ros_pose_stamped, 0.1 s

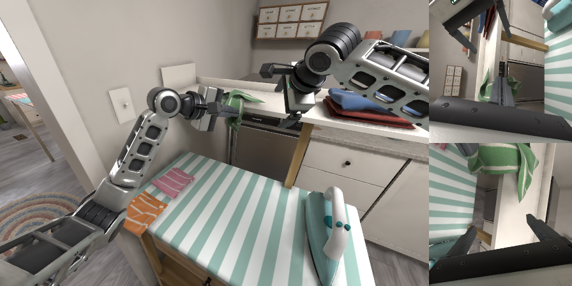R 616 -81 1224, 69 14 -71, 69 14 71, 108. L 582 53 1209, 66 -68 -30, -21 21 -95, 2. Base. Head 12 32. Camera 128 18 1379, 83 17 -52, 20 -98 0
right_pose: {position: {x: 0.6160, y: -0.0813, z: 1.2239}, orientation: {x: 0.586, y: 0.714, z: 0.298, w: 0.242}}
right_gripper: {position: 0.1077}
left_pose: {position: {x: 0.5816, y: 0.0527, z: 1.2093}, orientation: {x: -0.306, y: 0.746, z: -0.549, w: 0.220}}
left_gripper: {position: 0.0018}
base: {forward: 0.0000, left: 0.0000, turn_left: 0.000}
head: {pan: 0.202, tilt: 0.551}

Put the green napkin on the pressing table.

right_pose: {position: {x: 0.6306, y: -0.0668, z: 1.2102}, orientation: {x: 0.598, y: 0.710, z: 0.285, w: 0.239}}
left_pose: {position: {x: 0.5816, y: 0.0527, z: 1.2093}, orientation: {x: -0.305, y: 0.746, z: -0.549, w: 0.220}}
left_gripper: {position: 0.0038}
base: {forward: 0.0000, left: 0.0000, turn_left: 0.001}
head: {pan: 0.202, tilt: 0.553}
